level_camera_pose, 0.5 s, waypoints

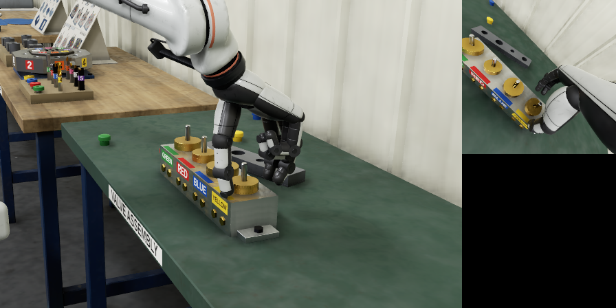R 44 345 946, 1 100 0, 77 0 64, 83, tips 16 12 176, 34 116 178, 9 116 178, -14 57 94, -30 56 85. Base. Camera 1275, 1 31 95, 100 -3 0
R511586487501600500577500564083t500500500i500500500m500500500r500500500l500500500 B500500500

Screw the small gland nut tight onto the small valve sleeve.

R510586486500600500577500564075t505506501i500496500m500496500r500500499
